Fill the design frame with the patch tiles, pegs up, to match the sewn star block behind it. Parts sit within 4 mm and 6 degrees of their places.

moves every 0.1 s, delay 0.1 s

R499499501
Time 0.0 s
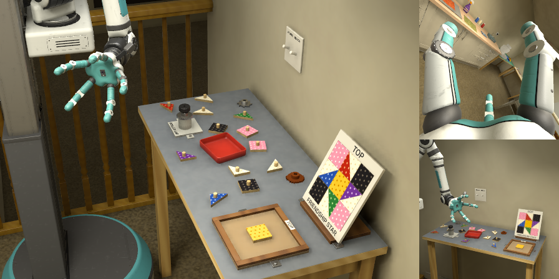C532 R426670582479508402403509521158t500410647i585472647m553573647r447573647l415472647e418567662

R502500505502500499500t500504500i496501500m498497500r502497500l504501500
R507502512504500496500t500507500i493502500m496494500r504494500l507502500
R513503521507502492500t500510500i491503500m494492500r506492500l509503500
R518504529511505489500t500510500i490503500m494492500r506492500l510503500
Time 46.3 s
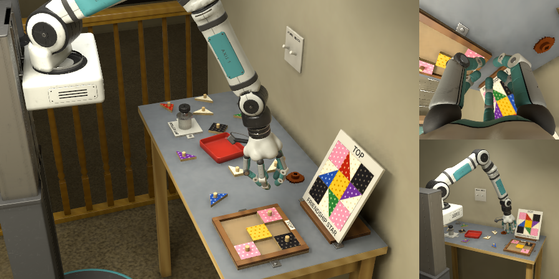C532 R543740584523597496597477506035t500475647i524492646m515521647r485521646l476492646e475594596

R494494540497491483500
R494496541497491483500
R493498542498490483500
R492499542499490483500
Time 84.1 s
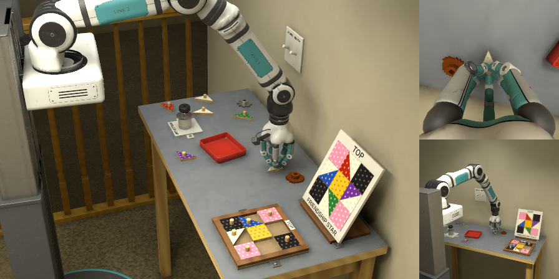C532 R553759632500600500521500598006t500489647i510498647m506509647r493510647l488496646e486620623

R499481498500501500500
R498471491500506500500
R496466480500512500500
R494469462500518500500
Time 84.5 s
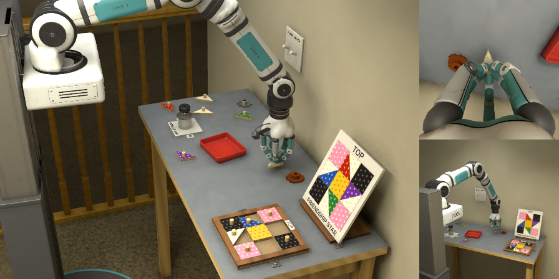C532 R553752631500600500524500597006t500489647i510497647m506509647r493510647l488496646e484614622

R490478447500522500500t500513493i486503491m490484489l515504491
R489487438500526500500
R489493436500529501500
R488497435500531501500
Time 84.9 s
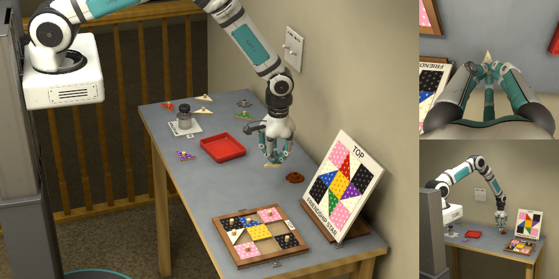C532 R550742610501600500554500584006t500489647i510497647m506509647r493510647l488496646e481603611

R488498436500531500500
R488499436499532500500t500513492i487503492
R489499436499532500500
R489499436500531500500
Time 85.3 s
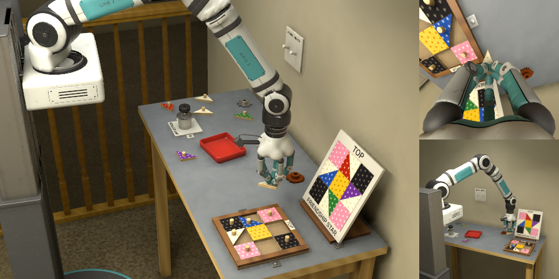C532 R545741582500600500587500550006t500489647i510497647m506509647r493510647l488496646e479602595

R488500437500530500500
R488502437499528500500
R488505438499526500500
R490510446499522500500t500514492i487502493m490483488l514504492
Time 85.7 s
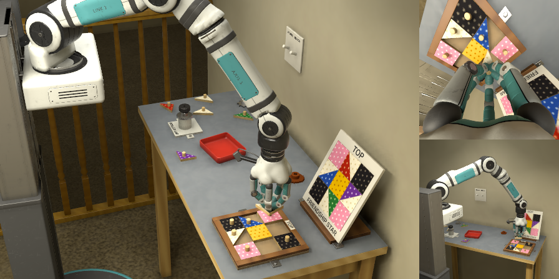C532 R541742554500600500600500507006t500489647i510497647m506509647r493510647l488496646e476605580

R492516457499517500500
R495519475500511500500
R497519490500506500500
R498514498
